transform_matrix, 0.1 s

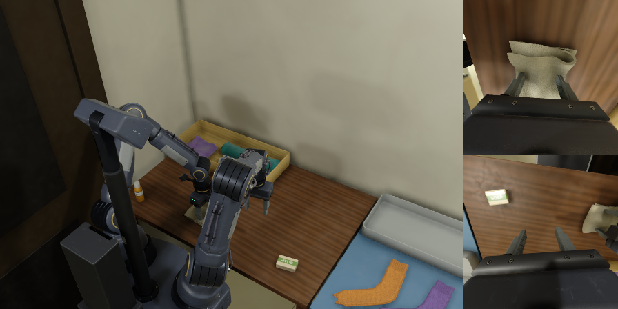R 391 -167 171, 0 0 -100, -19 98 0, 60. L 392 75 25, 0 1 -100, 100 0 0, 66. Base. Camera -607 -828 1376, 62 47 -63, 57 -82 -5
right matrix: -0.982 -0.190 0.005 0.391 -0.190 0.982 0.004 -0.167 -0.005 0.003 -1.000 0.171; gripper: 0.060
left matrix: -0.004 1.000 -0.001 0.392 1.000 0.004 0.006 0.075 0.006 -0.001 -1.000 0.025; gripper: 0.066
base: 0.000 0.000 0.000

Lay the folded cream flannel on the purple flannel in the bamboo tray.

right matrix: -0.982 -0.190 0.005 0.391 -0.190 0.982 0.003 -0.166 -0.005 0.002 -1.000 0.171
left matrix: -0.004 1.000 -0.002 0.392 1.000 0.004 0.006 0.074 0.006 -0.002 -1.000 0.022; gripper: 0.062
